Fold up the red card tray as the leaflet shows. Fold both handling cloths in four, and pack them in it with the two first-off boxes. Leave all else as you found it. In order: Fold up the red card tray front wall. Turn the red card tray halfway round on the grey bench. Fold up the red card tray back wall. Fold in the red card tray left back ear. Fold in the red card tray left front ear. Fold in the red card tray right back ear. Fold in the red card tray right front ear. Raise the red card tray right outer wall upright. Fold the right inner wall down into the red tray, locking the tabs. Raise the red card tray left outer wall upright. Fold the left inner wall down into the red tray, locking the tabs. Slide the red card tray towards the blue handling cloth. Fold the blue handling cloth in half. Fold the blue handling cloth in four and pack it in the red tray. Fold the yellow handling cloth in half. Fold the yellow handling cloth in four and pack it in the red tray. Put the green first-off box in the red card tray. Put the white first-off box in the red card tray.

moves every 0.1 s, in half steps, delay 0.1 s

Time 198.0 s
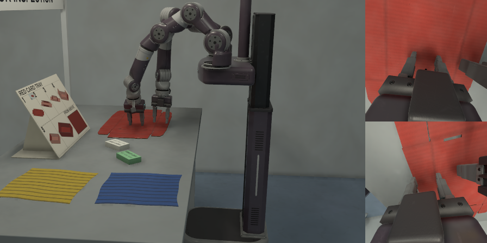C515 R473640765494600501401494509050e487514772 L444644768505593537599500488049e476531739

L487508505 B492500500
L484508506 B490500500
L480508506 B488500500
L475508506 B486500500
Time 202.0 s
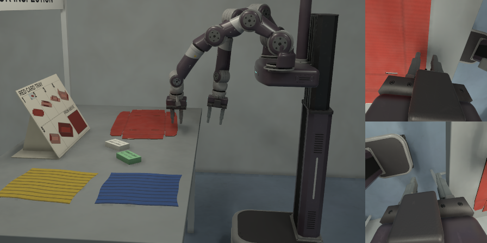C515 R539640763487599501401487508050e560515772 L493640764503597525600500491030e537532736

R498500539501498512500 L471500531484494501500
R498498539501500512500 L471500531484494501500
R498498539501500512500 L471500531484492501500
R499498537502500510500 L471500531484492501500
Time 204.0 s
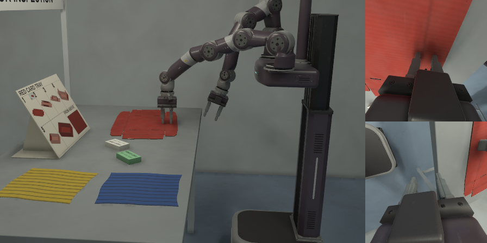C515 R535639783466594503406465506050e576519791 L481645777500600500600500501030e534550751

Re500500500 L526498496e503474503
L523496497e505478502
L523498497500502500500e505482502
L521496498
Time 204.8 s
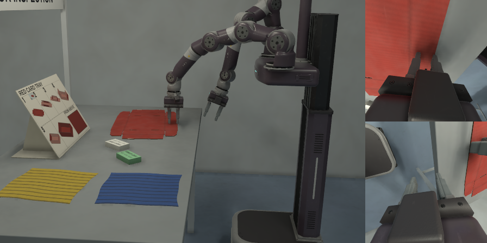C515 R535639783466594503406465507050e576519791 L489644776500600500600500499030e535540752

L485498500
L466498502500498500500
L455496502500496500500
L460498501
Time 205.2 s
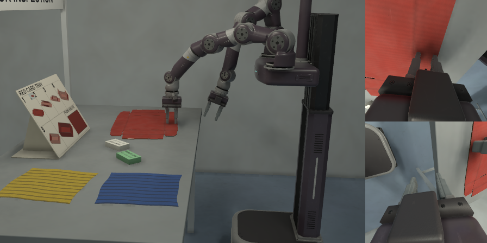C515 R535639783465594503406465506050e576519791 L486644776500600500600500500030e534544752

L475502502e498542495
L489506499e499528497
Re498500499 L498506499e498516499
L500506500
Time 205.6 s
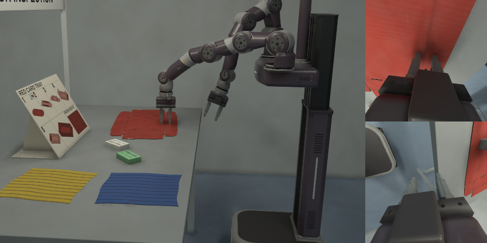C515 R535639783466594503406465506050e576519791 L479645776500600500600500501030e533553751

hold
hold
L509506500
L516506499
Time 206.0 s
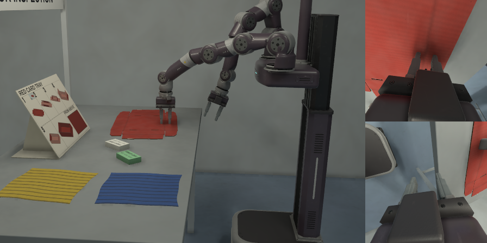C515 R535639783466594503406465506050e576519791 L479645776500600500600500501030e533554750

L523506497
L529506498
L532508497499502497500
L530508496
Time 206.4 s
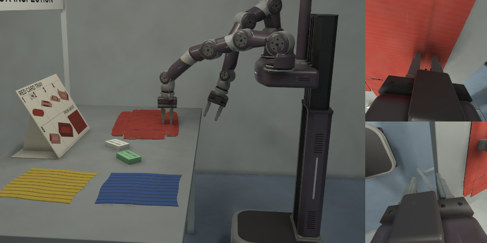C515 R535639783466594503406465506050e576519791 L482645776500600500600500501029e533548751

L528506495500502500500
L526506496
hold
L511506496
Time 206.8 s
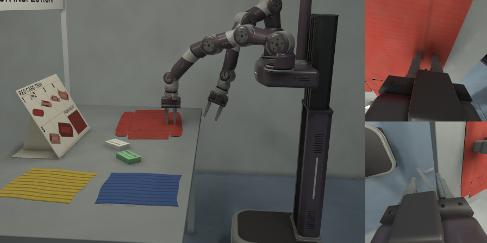C515 R535639783466594503406465506050e576519791 L486645776500600500600500500029e534543752

L508506497
hold
L510506498
L518506495500502500500
L528506491
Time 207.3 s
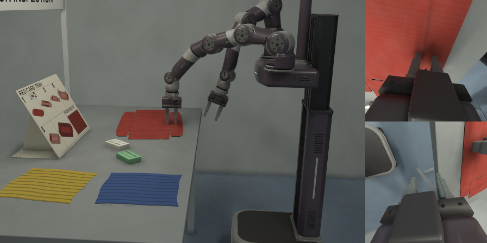C515 R535639783466594503406465506050e576519791 L487645776500600500600500500029e534543752

L534508487499504497500
L539508487499506497500e501476503
L543508487500506500500
L546506486500506500500
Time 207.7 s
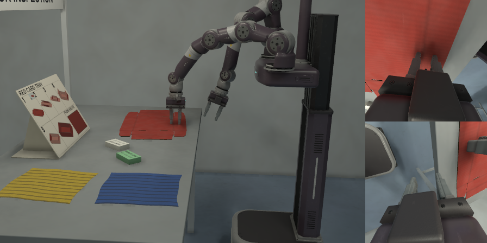C515 R535639783465594503406465506050e576519791 L493645774500600500600500496029e535538752

L547508484499506497500
L547508484499506497500
L550508483500506500500
L550506483500506500500
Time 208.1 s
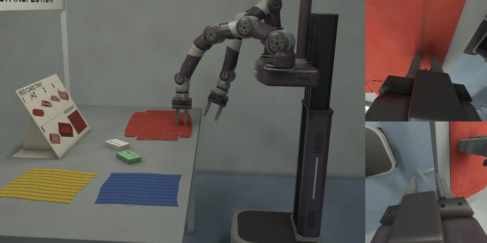C515 R535639783466594503406465506050e576519791 L501645772500600500600500492029e536532753

L549508485501506498500
L546508486499506497500
L544508485498506499500
L542508484
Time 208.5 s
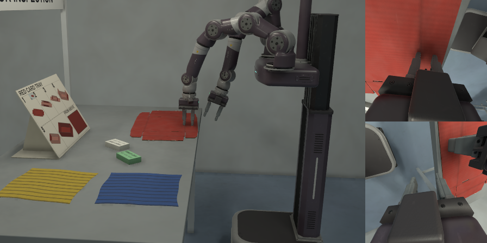C515 R535639783466594503406465506050e575519791 L509645770500600500599500487029e538527753

L539508487501504498500
L536508488499504497500
L524508491
hold
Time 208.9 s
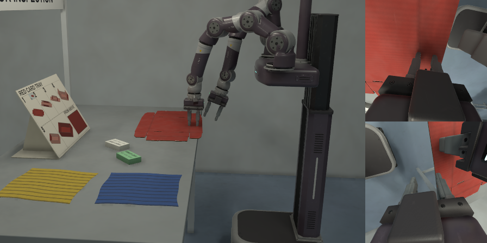C515 R535639783466594503406465506050e575519791 L514645768500600500599500485029e540525753

hold
L509506495
L509504495500500500540
L503494497500498500540
L496482500500498500532
